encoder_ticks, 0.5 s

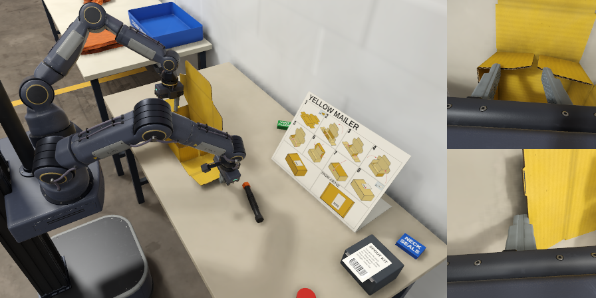R joints 20 54 4 73 -4 53 -17, 556 -285 18, 0 34 -94, -1 94 34, 0. L joints 2 53 17 80 -34 66 -58, 519 131 83, -15 0 -99, 99 2 -15, 58. Torso joints 505. Base. Camera 132 -1071 972, 36 65 -67, 88 -48 0
2281,2665,2088,2879,2005,2650,1857,0,2066,2648,2239,2961,1656,2801,1387,58,505,0,0,2048

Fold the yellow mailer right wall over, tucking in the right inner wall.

2213,2603,2095,2926,2016,2668,1926,0,2071,2666,2238,2950,1659,2803,1379,60,504,0,0,2048
